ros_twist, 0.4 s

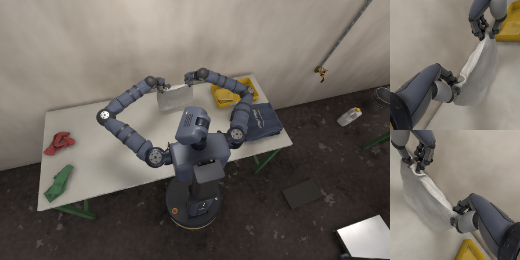R 568 -92 1101, 4 2 -100, 93 38 5, 3, tips 16 42 122, 21 60 125, 4 59 124, -12 56 122, -28 57 109. L 567 99 1103, 5 -2 -100, -88 47 -5, 2, tips 16 -41 123, 21 -58 125, 4 -59 126, -13 -53 122, -28 -55 109. Base. Camera -368 184 2170, 47 -18 -87, -28 -96 5

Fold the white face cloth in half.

right_twist: {linear: {x: -0.039, y: -0.003, z: -0.001}, angular: {x: 0.00, y: 0.00, z: 0.00}}
right_gripper: {position: 0.000}
right_thumb: {thumb_x: 0.000, thumb_y: 0.000, thumb_z: 0.000}
right_index: {index_x: 0.000, index_y: 0.000, index_z: 0.000}
right_middle: {middle_x: 0.000, middle_y: 0.000, middle_z: 0.000}
right_ring: {ring_x: 0.000, ring_y: 0.000, ring_z: 0.000}
right_little: {little_x: 0.000, little_y: 0.000, little_z: 0.000}
left_twist: {linear: {x: -0.037, y: 0.004, z: -0.001}, angular: {x: 0.00, y: 0.00, z: 0.00}}
left_gripper: {position: 0.001}
left_thumb: {thumb_x: 0.000, thumb_y: 0.000, thumb_z: 0.000}
left_index: {index_x: 0.000, index_y: 0.000, index_z: 0.000}
left_middle: {middle_x: 0.000, middle_y: 0.000, middle_z: 0.000}
left_ring: {ring_x: 0.000, ring_y: 0.000, ring_z: 0.000}
left_little: {little_x: 0.000, little_y: 0.000, little_z: 0.000}
cmd_vel: {linear: {x: 0.000, y: 0.000}, angular: {z: 0.000}}
